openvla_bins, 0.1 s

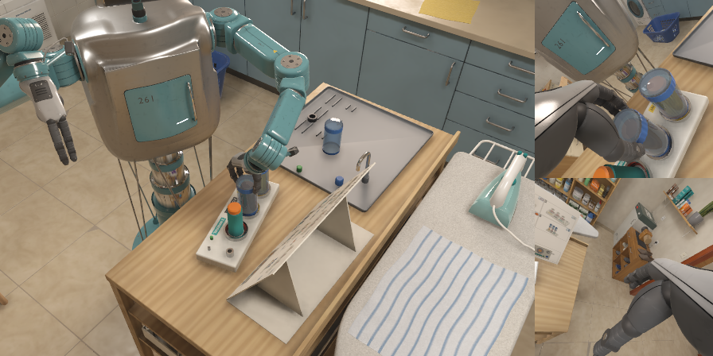R -427 -80 1055, 1 70 72, 43 65 -63, 96, tips 15 -12 123, 21 106 124, 4 106 125. L -57 15 1377, 1 70 72, 70 51 -51, 51, tips 15 -13 124, 24 -79 125, 6 -80 125. Base. Camera 1142, 0 -70 -72

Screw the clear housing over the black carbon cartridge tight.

128 128 128 128 128 128 255 128 128 128 128 128 128 128 128 128 128 127 128 128 125 125 138 128 128 128 128 127 128 128 126 128 128 128 128
